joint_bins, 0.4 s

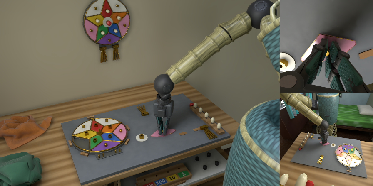R joints 127 25 47 117 -66 -55 -56, 622 -37 818, -1 1 -100, -78 -62 0, 8. Torso joints 488. Camera -221 667 1626, 72 -49 -49, -58 -81 -3

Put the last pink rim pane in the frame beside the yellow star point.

129 128 129 128 129 127 127 0 128
